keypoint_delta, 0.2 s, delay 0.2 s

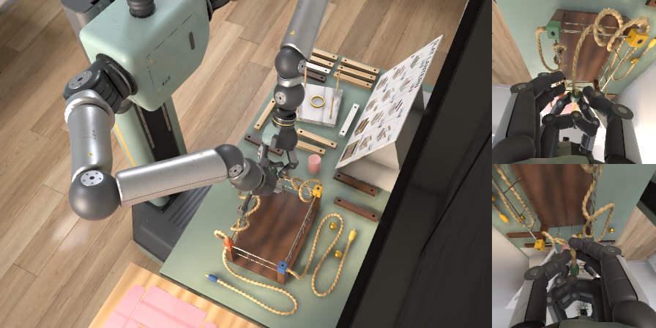R -15 1238 697, 20 90 39, -89 0 46, 2, tips 0 -12 145, 23 1 142, 0 8 146, -23 -21 97. L 3 1229 737, -18 91 -38, 90 0 -43, 27, tips 0 23 145, 23 -24 146, 0 -21 147, -23 22 97. Base. Camera 1442, -5 85 52, 100 6 0

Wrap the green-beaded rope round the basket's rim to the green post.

R494524505475505503483502498t500502500i500500500m500496499r500500501 L532529564497511523489504527t500501500i500500500m500500500r500500501 B500500500
